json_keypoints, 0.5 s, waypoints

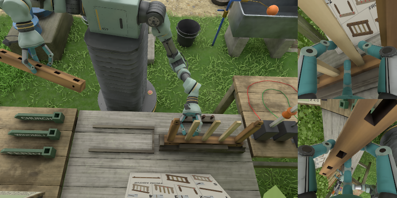R 462 -208 1170, 46 20 -87, -89 19 -42, 44, tips 0 -36 147, 23 14 145, -22 14 145. L 527 494 902, 96 10 -27, 10 -99 1, 51, tips 0 34 147, 29 -17 146, -29 -17 146. Base. Camera 930 322 1849, -51 -7 -86, -18 98 3
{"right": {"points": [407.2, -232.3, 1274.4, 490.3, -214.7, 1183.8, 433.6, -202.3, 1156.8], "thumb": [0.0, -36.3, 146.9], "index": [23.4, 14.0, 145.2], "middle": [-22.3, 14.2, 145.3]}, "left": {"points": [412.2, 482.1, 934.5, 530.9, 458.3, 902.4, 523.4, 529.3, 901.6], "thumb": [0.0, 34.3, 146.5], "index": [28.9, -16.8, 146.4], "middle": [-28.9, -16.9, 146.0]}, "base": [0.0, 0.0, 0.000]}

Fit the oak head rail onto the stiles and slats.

{"right": {"points": [406.2, -232.3, 1275.6, 482.9, -213.3, 1182.0, 439.6, -203.8, 1161.3], "thumb": [0.0, -18.7, 141.3], "index": [21.1, 2.5, 142.2], "middle": [-21.2, 2.2, 142.4]}, "left": {"points": [356.4, 464.2, 945.3, 473.0, 437.8, 910.4, 470.1, 504.6, 914.2], "thumb": [0.0, 31.3, 146.0], "index": [26.1, -15.4, 145.9], "middle": [-26.2, -15.0, 145.9]}, "base": [-0.1, 0.2, 0.000]}
